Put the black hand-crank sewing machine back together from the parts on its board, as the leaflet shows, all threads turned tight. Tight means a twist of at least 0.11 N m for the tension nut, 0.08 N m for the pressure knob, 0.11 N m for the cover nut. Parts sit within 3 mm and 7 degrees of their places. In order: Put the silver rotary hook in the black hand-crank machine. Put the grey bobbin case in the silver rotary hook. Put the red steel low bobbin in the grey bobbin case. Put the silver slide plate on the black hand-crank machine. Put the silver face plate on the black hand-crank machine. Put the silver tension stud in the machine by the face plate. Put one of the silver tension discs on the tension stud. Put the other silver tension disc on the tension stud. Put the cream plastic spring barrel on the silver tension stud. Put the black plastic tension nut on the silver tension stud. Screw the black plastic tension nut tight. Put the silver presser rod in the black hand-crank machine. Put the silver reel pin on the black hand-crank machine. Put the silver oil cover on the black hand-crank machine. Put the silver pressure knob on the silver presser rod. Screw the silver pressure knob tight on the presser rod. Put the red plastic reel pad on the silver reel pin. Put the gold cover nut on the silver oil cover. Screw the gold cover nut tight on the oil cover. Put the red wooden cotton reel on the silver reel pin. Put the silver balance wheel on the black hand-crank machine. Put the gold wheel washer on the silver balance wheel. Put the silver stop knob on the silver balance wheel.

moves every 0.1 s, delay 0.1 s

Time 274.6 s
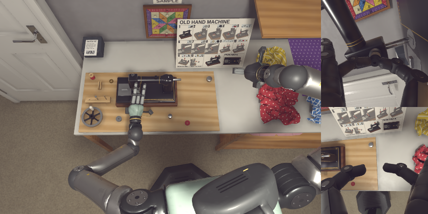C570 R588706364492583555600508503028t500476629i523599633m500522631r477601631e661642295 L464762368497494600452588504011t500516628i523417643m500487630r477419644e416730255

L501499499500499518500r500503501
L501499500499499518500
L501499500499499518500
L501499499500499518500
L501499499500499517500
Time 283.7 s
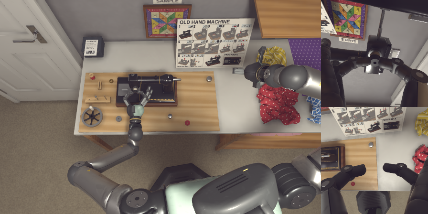C570 R588706364492583555600508503028t500476629i523599633m500522631r477601631e661642295 L464762368497493600400508498012t500516629i523417643m500487630r477422645e416728258

L501499499500500493500t500496498m500506497
L501499499501501485500t500501500i500499500m500501500e501500501
L501498499501501476500i500499500m500499500
L500498499501501468500t500501500
L499498499501502462500m500499500
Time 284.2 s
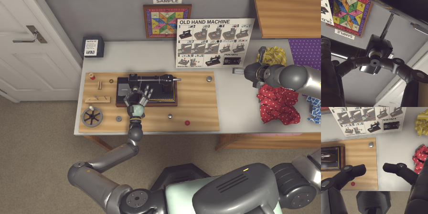C570 R588706364492583555600508503028t500476629i523599633m500522631r477601631e661642295 L464762368498494600407536500015t500518629i523416643m500485631r477422645e416728258

L499498499502502459500t500503500m500497500e500503496
L499499499502502459500
L499499499502502459500
L499499498502503458500e500503495
L499499498502503459500t500499500i500491494r500488493
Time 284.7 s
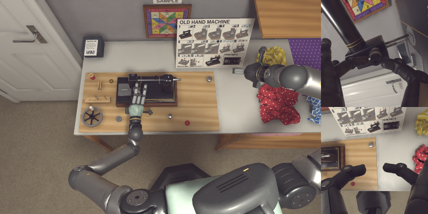C570 R588706364492583555600508503028t500476629i523599633m500522631r477601631e661642295 L464762368497493600458591505020t500520629i523417643m500483631r477422645e417730255

L499499498501502461500t500499500i500490494r500483490
L500499499501501476500i500490493r500482489
L500499499501501492500i500491493
Li500493494r500495496
L500499499500500500500
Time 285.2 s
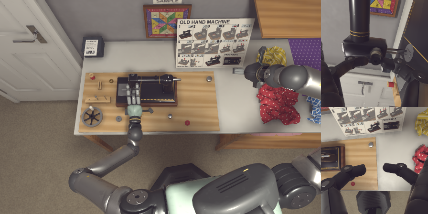C570 R588706364492583555600508503028t500476629i523599633m500522631r477601631e661642295 L463762368498493600502600507020t500520629i523405635m500482631r477403634e417731252

Lt500498500i500494495m500502500r500495495
L500499499500500503500t500495500i500495496m500505500
L500499499500500507500
L500499499500499511500t500496500m500505500
L501499499499499513500t500499499m500504498r500499500e500497505
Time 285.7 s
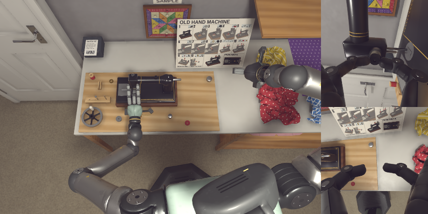C570 R588706364492583555600508503028t500476629i523599633m500522631r477601631e661642295 L463762368498493600495600507014t500517629i523397629m500485631r477398629e416731252

L501499499499499515500t500494496i500505504m500513492r500502502
L500499500499499517500t500489492i500506505m500520486r500506505
L501500500499499517500t500487492i500506505m500521486r500506505
L501499499500499518500t500486492i500506505r500506505
L501499499500499518500i500506505r500506505
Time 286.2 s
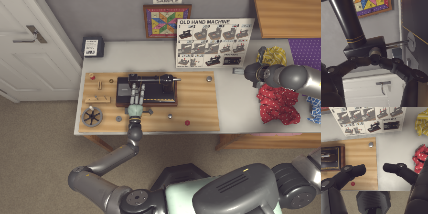C570 R588706364492583555600508503028t500476629i523599633m500522631r477601631e661642295 L463762368497494600466594505012t500516629i523403634m500487630r477403633e416730254

L501500500499499517500i500507505m500521486r500507505
L501500500499499513500i500507504r500507505
L501500500500499509500i500506504r500507504
L501500500500500507500i500507504r500507504e500498505
L500499499500500499500i500507504r500506504
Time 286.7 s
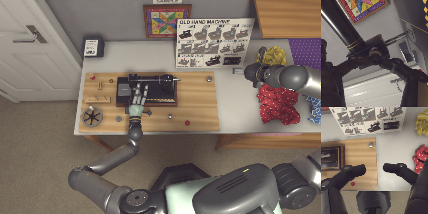C570 R588706364492583555600508503028t500476629i523599633m500522631r477601631e661642295 L463762368497493600444583504012t500516629i523412640m500487630r477412640e417730254

Li500505503r500507503
Li500504502r500505502
hold
Lr500503501
Lt500490494m500517491r500502501
Lt500496498i500499500m500506497r500500501
Lt500501500m500500501r500499499
Lm500499500r500499499
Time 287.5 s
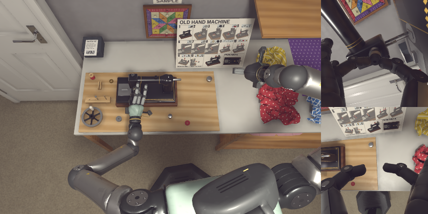C570 R588706364492583555600508503028t500476629i523599633m500522631r477601631e661642295 L463762368497493600446584504012t500516629i523419644m500487630r477421645e416730255

Lt500501500
Lt500501500m500499499
Lt500503500m500497500
Lt500505500m500496500
Lm500497500
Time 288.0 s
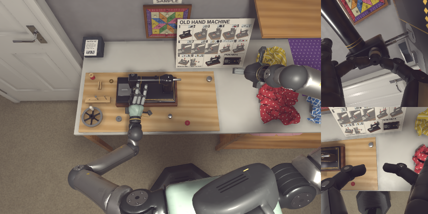C570 R588706364492583555600508503028t500476629i523599633m500522631r477601631e661642295 L463762368497493600446584504016t500518629i523419644m500484630r477420644e416730255

Lt500502500
Li500496498r500496498
L500499493t500499500i500488492r500489494
L500499487i500487491r500483490
L501500485r500485490
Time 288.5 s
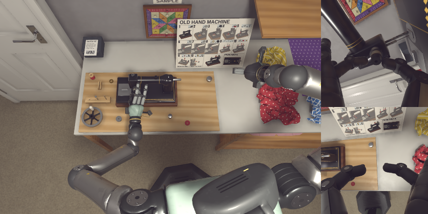C570 R588706364492583555600508503028t500476629i523599633m500522631r477601631e661642295 L463761366497493600446584504022t500521629i523412640m500481631r477414641e416729254

L501500486i500489491r500488491
L500499491i500491493r500493494
hold
Lr500497498
Lr500499499
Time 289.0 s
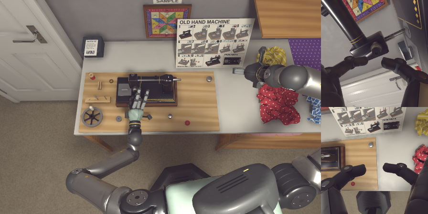C570 R588706364492583555600508503028t500476629i523599633m500522631r477601631e661642295 L463761362497493600446584504022t500521629i523398630m500481631r477399630e415729252

L500500499499500501500r500499500
L495502498496501504500
L490505497493504508500
L487506496491509511500
L486506496490514513500
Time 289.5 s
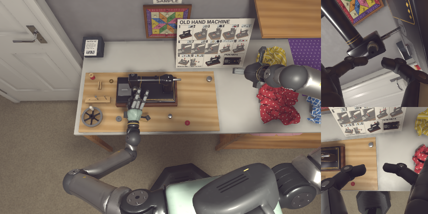C570 R588706364492583555600508503028t500476629i523599633m500522631r477601631e661642295 L461763362500499600441581501022t500521629i523398629m500481631r477397629e412726250

L488504497491518513500
L491504497492520512500
L492504498492521512500
L493504500493521511500
L492503501493521512500
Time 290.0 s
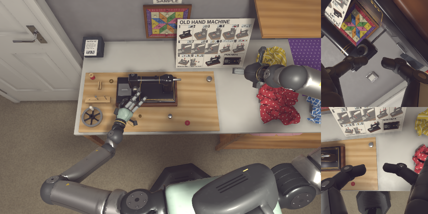C570 R588706364492583555600508503028t500476629i523599633m500522631r477601631e661642295 L456767360528517594425565511022t500521629i523398629m500481631r477397629e401708243

L491504502492521512500
L488505505490519513500
L485506507488516514500
L483506507487514515500
L483506506486512514500
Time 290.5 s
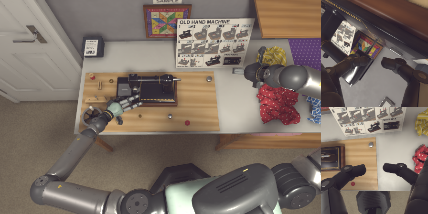C570 R588706364492583555600508503028t500476629i523599633m500522631r477601631e661642295 L450770362552541575418549529022t500521629i523398629m500481631r477397629e399698245

L482504505485511515500
L483503501484510515500
L485500497485510516500e507479528
L488497494486511517500e508479530
L491493491488511519500
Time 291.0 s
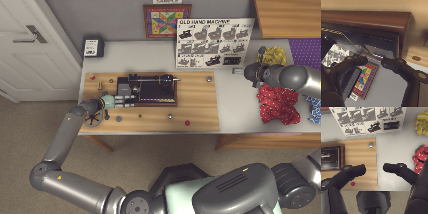C570 R588706364492583555600508503028t500476629i523599633m500522631r477601631e661641295 L440773363549571550413534535022t500521629i523398629m500481631r477397629e401690256

L493491487488512520500
L495489484489512520500
L496488482489511520500
L498487480489511520500
L499485479489511519500
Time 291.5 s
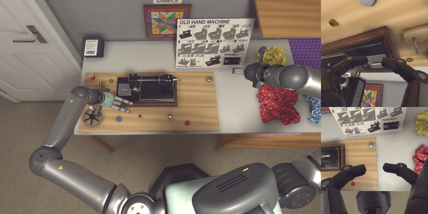C570 R588706364492583555600508503028t500476629i523599633m500522631r477601631e661642295 L435769356527593525413512549022t500521629i523398629m500481631r477397629e404679267

L498484478489511518500
L498484478489510516500e514478520
L499486481490508511500e513479517
L499489485492506506500e511482513
L499494491
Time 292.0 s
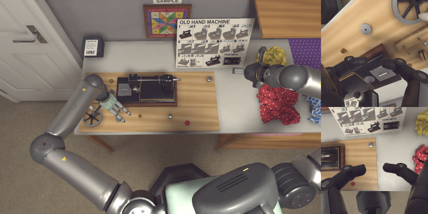C570 R588706364492583555600508503028t500476629i523599633m500522631r477601631e661642295 L433761345502600505422498563022t500521629i523398629m500481631r477397629e410669275

hold
L500500498499501500500
hold
hold
B500501500
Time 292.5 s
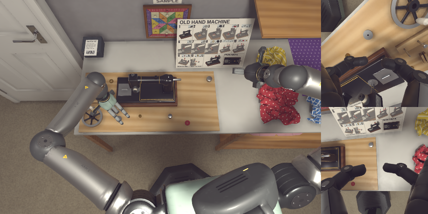C570 R588706364492583555600508503028t500476629i523599633m500522631r477601631e661642295 L433760343500600500424500566022t500521629i523398629m500481631r477397629e411666276

B502509501
B505524502
B508539503
B510546503
B510546504
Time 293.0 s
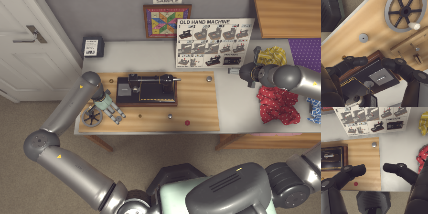C570 R580707365491583555600509503028t500476629i523599633m500522631r477601631e651641296 L425759343499600500424499565022t500521629i523398629m500481631r477397629e402666276

B508538503
B505523502
hold
hold
hold
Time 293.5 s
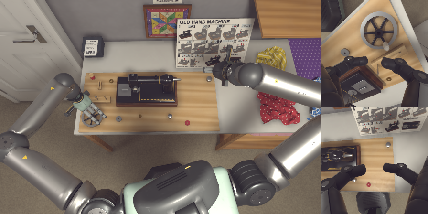C570 R558706366491583555600508504028t500476629i523599633m500522631r477601631e634642297 L404760342500600500423500564022t500521629i523398629m500481631r477397629e384666275

hold
hold
hold
hold
hold
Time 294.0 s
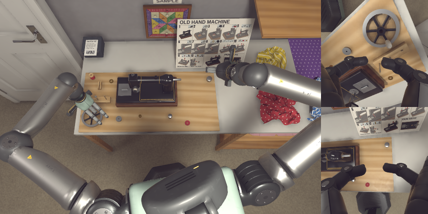C570 R560706366491583555600508504028t500476629i523599633m500522631r477601631e634642298 L405760342500600500424500564022t500521629i523398629m500481631r477397629e385666275

hold
hold
L500502511
L499506525
L500512539
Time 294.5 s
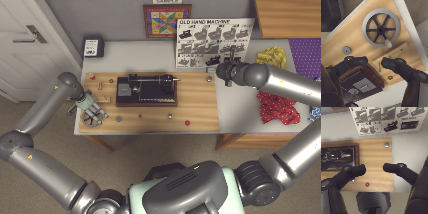C570 R561706366491583555600508504028t500476629i523599633m500522631r477601631e634642297 L406760344500600500424500565022t500521629i523398629m500481631r477397629e386666277

L501518546
L502521542501500500500
L502521532
L501520517
L500517504
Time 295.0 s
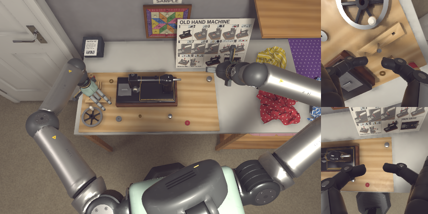C570 R561706366491583555600508504028t500476629i523599633m500522631r477601631e634642297 L407770367500600500424500565022t500521629i523398629m500481631r477397629e403675297

L500511498
hold
hold
hold
hold
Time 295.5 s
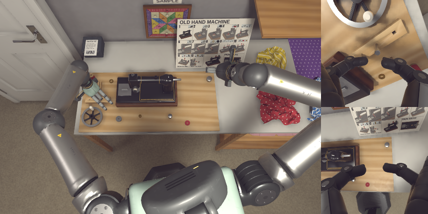C570 R561706366491583555600508504028t500476629i523599633m500522631r477601631e634642297 L406775367500600501424500564022t500521629i523398629m500481631r477397629e403676297

hold
L499498499
hold
hold
hold
L499504498
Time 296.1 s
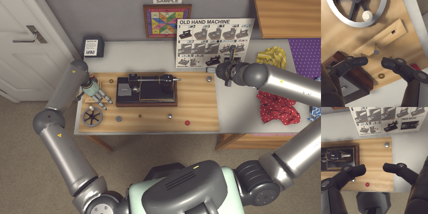C570 R561706366491583555600508504028t500476629i523599633m500522631r477601631e634642297 L406774367500600501424499564022t500521629i523398629m500481631r477397629e403676297

L497509498
L497511498
L499511499
L500511498
L500509498500499500500
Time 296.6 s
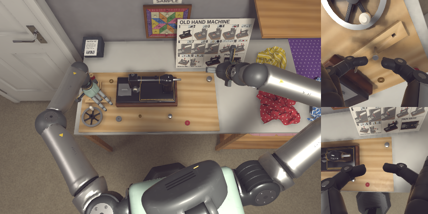C570 R561706366491583555600508504028t500476629i523599633m500522631r477601631e634642297 L405779367500600501424500564022t500521629i523398629m500481631r477397629e404679297

L500505499
L501501499500500500500
hold
hold
Lt500498500m500502500
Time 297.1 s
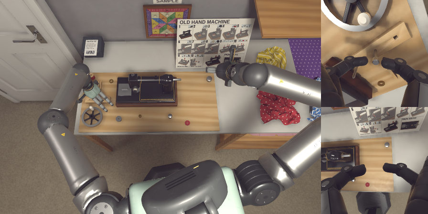C570 R561706366491583555600508504028t500476629i523599633m500522631r477601631e634642297 L405782367500600500423500564021t500521629i523398629m500481631r477397629e404681298

Lt500495500m500505500
L499499499
Lt500496500m500505500
Lt500497500m500505500
Lt500497500m500505500
Lt500497500m500505500
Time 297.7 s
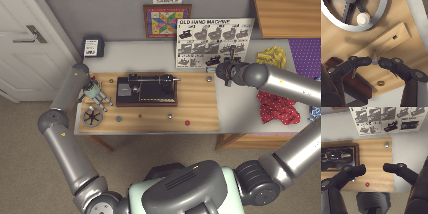C570 R561706366491583555600508504028t500476629i523599633m500522631r477601631e634642297 L405782367500600500423500564010t500516629i523398629m500488631r477397629e404681298

Lt500500499m500502498
Lt500498498i500504503m500506496r500503502
Lt500495496i500506505m500509494r500506505
Li500506505r500506505
Lt500494497i500506505m500509495r500506505
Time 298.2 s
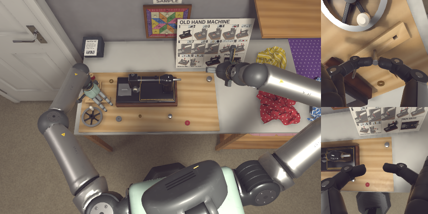C570 R561706366491583555600508504028t500476629i523599633m500522631r477601631e634642297 L405782367500600500423500564007t500515628i523402633m500490630r477401632e404681298

Li500506505m500509496r500506505
Li500507505r500507505
Li500507504r500507505
hold
Li500505503m500509495r500505503
